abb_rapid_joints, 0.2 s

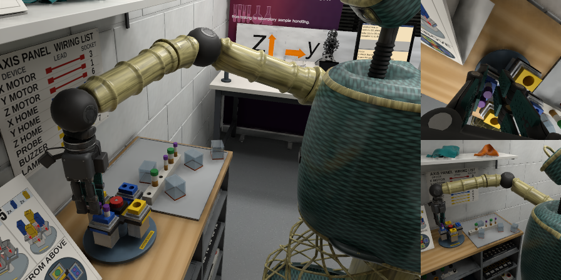R joints 111 -13 79 68 -65 -83 66, 673 394 158, 0 1 -100, 21 -98 -1, 21. Torso joints 492. Camera 276 907 653, 20 -86 -48, -97 -24 3
MoveAbsJ [110.6,-13.1,78.8,68.0,-65.1,-83.1,65.9], vmax, fine, tool0;
g_MoveTo 21.0;
Set_torso [491.8];

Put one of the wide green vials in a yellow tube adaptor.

MoveAbsJ [111.5,-13.1,79.1,67.8,-64.3,-83.6,65.7], vmax, fine, tool0;
